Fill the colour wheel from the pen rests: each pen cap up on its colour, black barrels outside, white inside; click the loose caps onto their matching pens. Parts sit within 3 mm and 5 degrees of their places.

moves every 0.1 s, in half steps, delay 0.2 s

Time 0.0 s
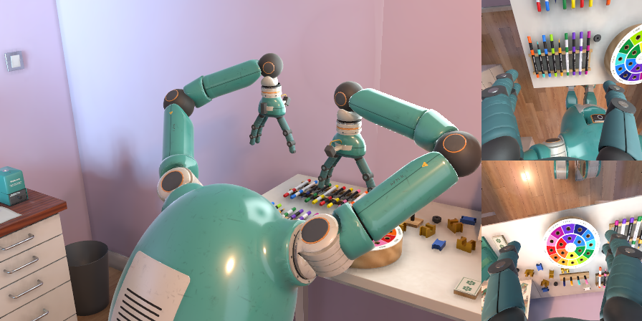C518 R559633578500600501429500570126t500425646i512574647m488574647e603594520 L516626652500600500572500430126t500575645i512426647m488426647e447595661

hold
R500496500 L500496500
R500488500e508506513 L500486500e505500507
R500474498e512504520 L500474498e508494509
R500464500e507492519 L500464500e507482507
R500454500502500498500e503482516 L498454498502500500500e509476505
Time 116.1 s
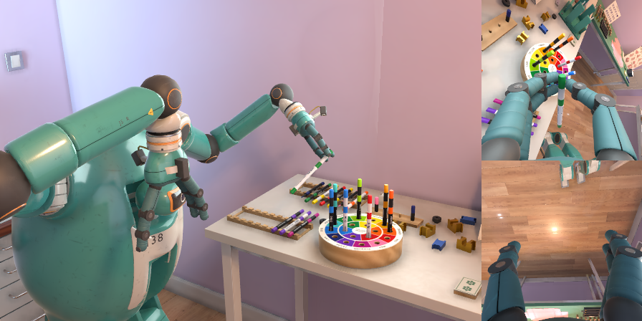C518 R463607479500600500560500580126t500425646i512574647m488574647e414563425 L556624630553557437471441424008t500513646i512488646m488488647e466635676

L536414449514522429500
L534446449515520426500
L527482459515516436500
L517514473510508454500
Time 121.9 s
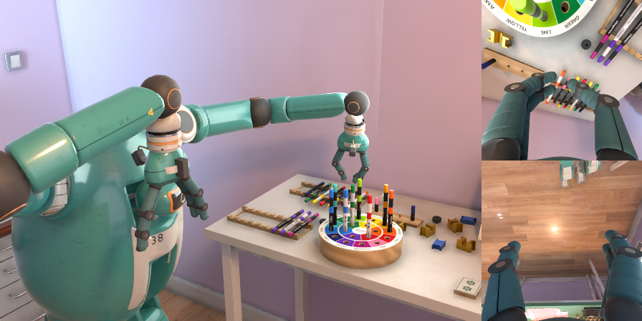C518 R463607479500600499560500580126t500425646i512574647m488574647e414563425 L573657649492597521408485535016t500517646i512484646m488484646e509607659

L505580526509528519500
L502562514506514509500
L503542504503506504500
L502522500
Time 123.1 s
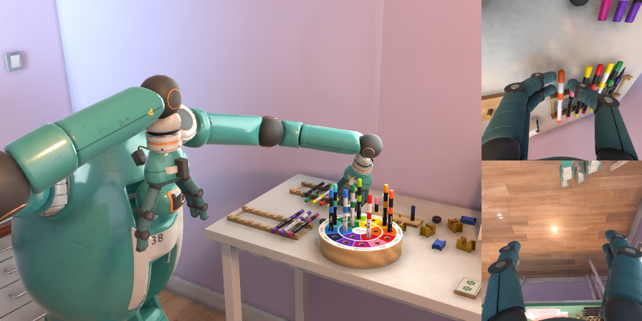C518 R463607479500600500560500580126t500425646i512574647m488574647e414563424 L574681659481591536426462556016t500517646i512484646m488484646e513617651

L496510503
L498504502
hold
hold
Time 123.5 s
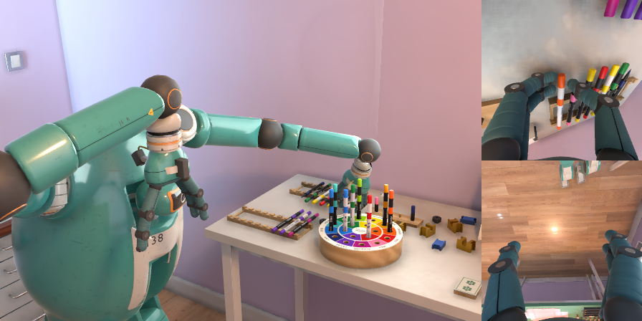C518 R463607479500600500560500580126t500425646i512574647m488574647e414563424 L574685661481591536426462556016t500517646i512484646m488484646e512618651

hold
Lt500494500i500505500m500505500
hold
Lt500494500i500505500
Lt500498499i500501500m500501500
Lt500495498i500503499m500503499
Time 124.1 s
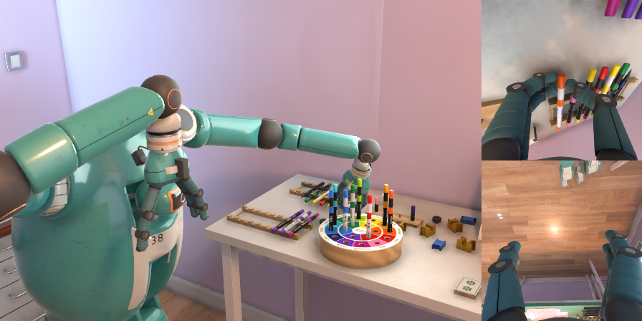C518 R463607479500600500560500580126t500425646i512574647m488574647e414563425 L574685661481591536426462556009t500514646i512487647m488487647e512618651

Lt500492497i500505498m500505498
L500492500t500493497
L500476500t500493497i500506498m500506498
L502456498500498498500
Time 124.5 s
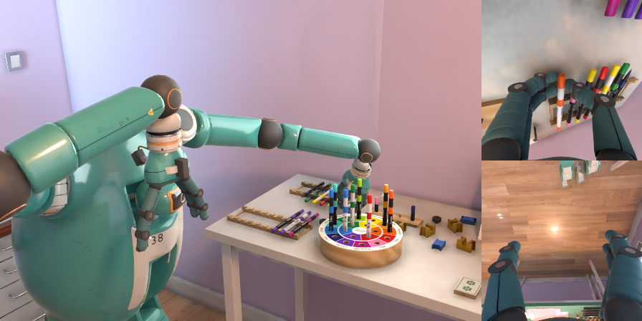C518 R463607479500600500560500580126t500425646i512574647m488574647e414563424 L574685661481591536426462556008t500512646i512487647m488487647e512618651

L503440493497496492500
L511426480491486481500
L518416462482474465500
L524412449474464456500
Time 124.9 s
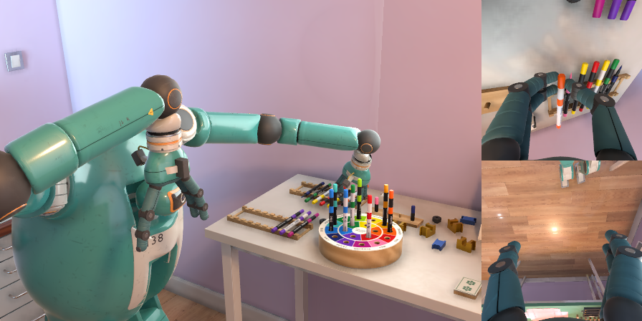C518 R463607479500600500560500580126t500425646i512574647m488574647e414563424 L574674659484593534423467555007t500512646i512488647m488487647e510612656

L524416443468460455500
L526422441464460456500e468468536
L526426439460460458500
L524424439457460461500
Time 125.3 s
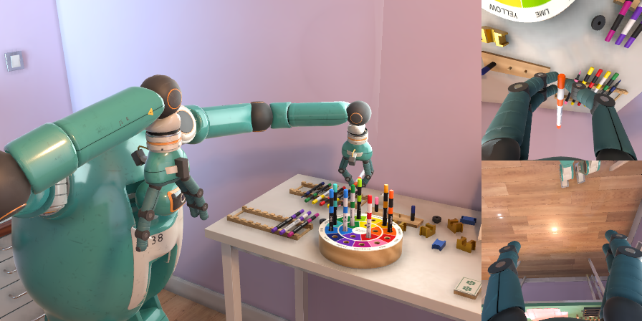C518 R463607479500600500560500580126t500425646i512574647m488574647e414563424 L580656648509599513406504535007t500512646i512488647m488487647e503604665

L521428437455462465500
L519426438452462468500
L517426438448464471500
L512428439444466473500
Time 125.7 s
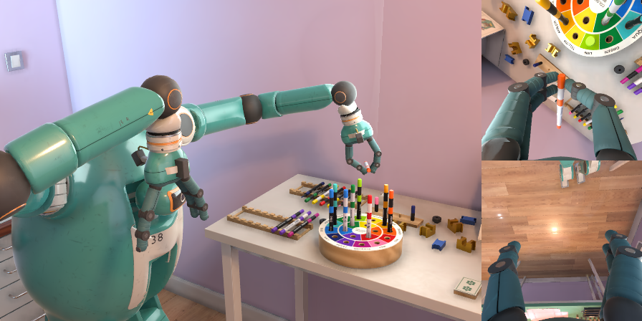C518 R463607479500600500560500580126t500425646i512574647m488574647e414563425 L585642635533594492406534505007t500512646i512488647m488487647e499602669

L508428442441468476500
L502428445439472478500
L498428445438476481500
L491430449436478483500
